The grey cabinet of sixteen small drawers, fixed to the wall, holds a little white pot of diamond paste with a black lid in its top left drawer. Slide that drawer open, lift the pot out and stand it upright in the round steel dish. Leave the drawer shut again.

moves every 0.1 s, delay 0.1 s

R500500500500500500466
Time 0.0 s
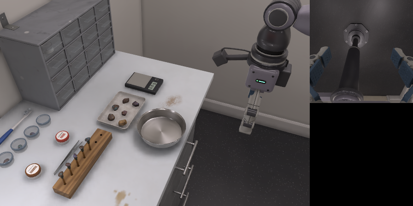C542 R554609363501600500538499593106

R492500505501500503500
R479500512503500506500
R467500519504500510500
R458500524505500513500
R453499527506500515500
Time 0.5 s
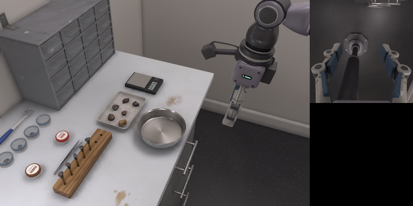C542 R544609369490599504538500593072

R452499527506500516500
R452499528507500516500
R452499528507500515500
R452499528506500515500
R453499528506500516500
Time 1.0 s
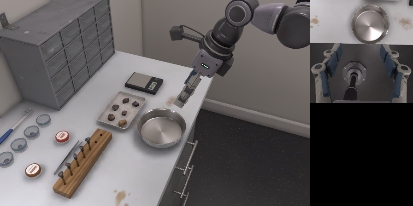C542 R518609384463592515538499593072

R452499528507501516500
R452499528507501516500
R452499527506500516500
R454499527506500515500
R453499528507500515500
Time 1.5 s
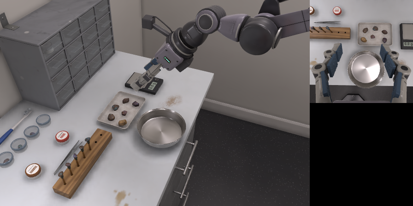C542 R492608399439576525538500592072

R452499528507500516500
R453499527506500516500
R453499528506500516500
R453498528507500516500
R453498528507501516500
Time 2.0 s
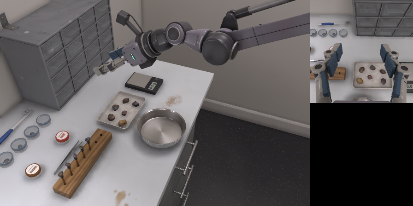C542 R466608414421552532538500593072

R454499526506501515500
R457499525506500514500
R464499522505500512500
R473499516504500510500
R484500509503500506500
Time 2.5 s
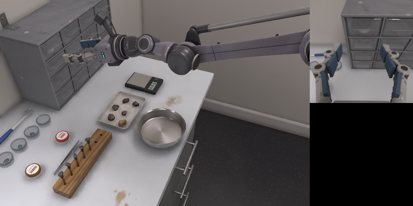C542 R444607427411528537538500592072

R494500504
R499500501
hold
hold
R496500502500500501500
R489501505500500502500
